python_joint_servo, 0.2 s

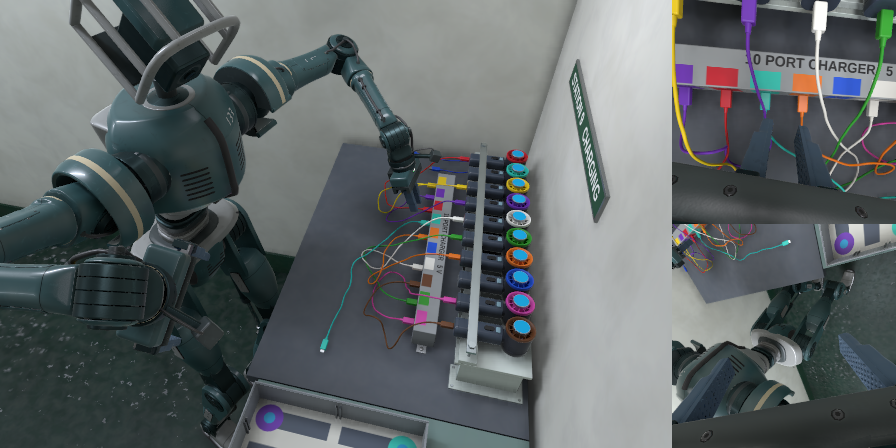R joints -25 118 41 90 -27 105 -166, 355 -313 470, -28 52 -81, 14 -81 -57, 110. L joints 58 85 -80 118 61 -58 50, 408 401 121, 34 5 -94, 15 -99 0, 24. Torso joints 458. Base. Camera 753 -563 1012, -38 61 -69, 85 52 -1
right.servo_j([-0.442, 2.056, 0.718, 1.573, -0.474, 1.833, -2.896])
right.gripper.move(0.110)
left.servo_j([1.020, 1.482, -1.400, 2.054, 1.063, -1.015, 0.872])
left.gripper.move(0.024)
torso.move(0.458)
base.move(0.000, 0.000, 0.000)

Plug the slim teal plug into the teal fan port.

right.servo_j([-0.442, 2.057, 0.718, 1.572, -0.474, 1.833, -2.895])
left.servo_j([1.042, 1.400, -1.365, 2.134, 1.075, -1.083, 0.763])
